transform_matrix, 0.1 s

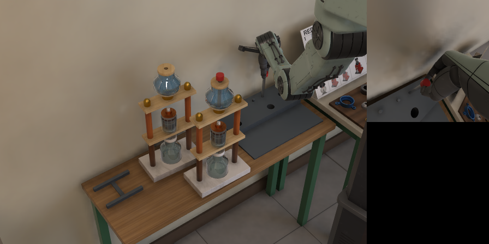R 597 -450 165, 1 0 -100, 39 -92 0, 9, tips 20 37 148, 21 77 150, 8 54 76, -13 51 67. Base. Camera -410 994 1509, 53 -51 -68, -71 -71 -2
matrix: 0.923 0.386 0.007 0.597 0.386 -0.923 -0.001 -0.450 0.006 0.003 -1.000 0.165; gripper: 0.009; thumb: 0.020 0.037 0.148; index: 0.021 0.077 0.150; middle: 0.008 0.054 0.076; ring: -0.013 0.051 0.067
base: 0.000 0.000 0.000

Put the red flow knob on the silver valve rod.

matrix: 0.923 0.386 0.008 0.597 0.386 -0.923 -0.002 -0.450 0.007 0.004 -1.000 0.159; gripper: 0.000; thumb: 0.022 0.049 0.145; index: 0.023 0.066 0.147; middle: 0.008 0.053 0.077; ring: -0.013 0.050 0.068
